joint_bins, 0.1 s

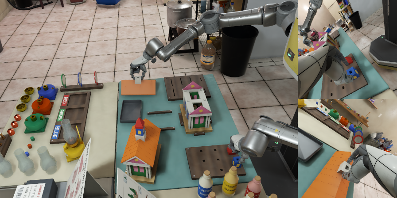R joints 69 41 -81 58 57 -45 55, 869 -305 89, 0 0 -100, 99 -13 0, 16, tips 15 30 134, 17 76 135, 7 47 74, -11 44 66. L joints 26 79 -41 122 104 -56 -55, 460 322 78, 0 0 -100, 0 100 0, 22, tips 14 -24 134, 16 -77 135, 7 -47 80, -11 -44 71. Torso joints 710. Base. Camera 843 1014 1008, -2 -77 -64, -100 6 -5

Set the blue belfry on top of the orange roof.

131 134 130 138 134 127 118 1 128 128 128 128 128 128 128 128 127 128 128 127 128 128 128 128 128 128 128 55 128 128 128 128 128 128 128 128 128 128 128 128 128 128 128 128
